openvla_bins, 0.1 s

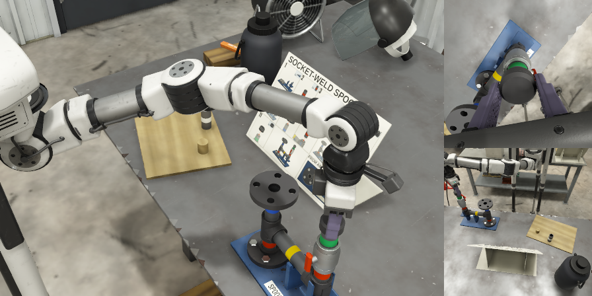R 203 136 965, 0 76 65, -18 64 -75, 45. Base. Camera 1045, -1 -75 -66

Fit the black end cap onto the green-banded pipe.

128 129 128 128 128 128 82 128 128 128
